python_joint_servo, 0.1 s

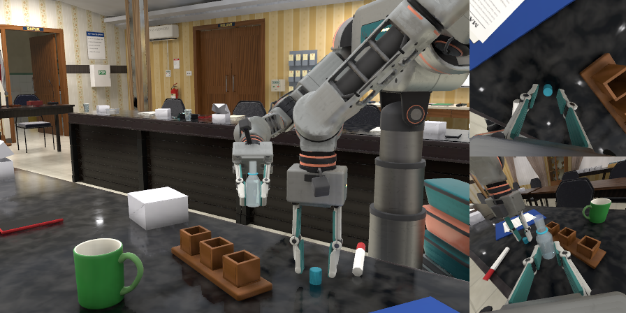R joints 49 -6 -73 65 -111 33 -45, 519 315 116, 13 90 -41, 99 -14 0, 31. L joints -60 117 19 106 -101 52 85, 431 501 37, 0 0 -100, 90 -43 0, 46. Torso joints 359. Camera 653 1242 374, -10 -98 -18, -99 10 -1
right.servo_j([0.858, -0.110, -1.275, 1.143, -1.942, 0.578, -0.782])
right.gripper.move(0.031)
left.servo_j([-1.047, 2.049, 0.329, 1.852, -1.757, 0.908, 1.477])
left.gripper.move(0.046)
torso.move(0.359)

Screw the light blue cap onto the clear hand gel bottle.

right.servo_j([0.858, -0.110, -1.275, 1.143, -1.940, 0.578, -0.784])
right.gripper.move(0.021)
left.servo_j([-1.067, 2.082, 0.303, 1.838, -1.728, 0.844, 1.500])
